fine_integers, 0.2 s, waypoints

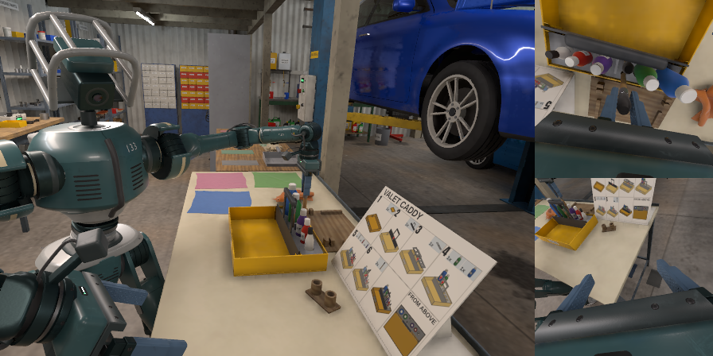R 612 -188 271, 14 81 -58, 99 -16 0, 110. L 369 559 191, 0 0 -100, -75 66 0, 21. Base. Camera 937 -367 588, -59 74 -31, 77 64 4
61203,-18829,27103,-18009,-15274,-9366,11000,36905,55879,19119,13000,-28577,-7,2069,0,0,0

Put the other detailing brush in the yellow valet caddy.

61206,-18821,27099,-18009,-15274,-9365,11000,36908,55885,19024,12996,-28578,0,1639,-7,7,-1
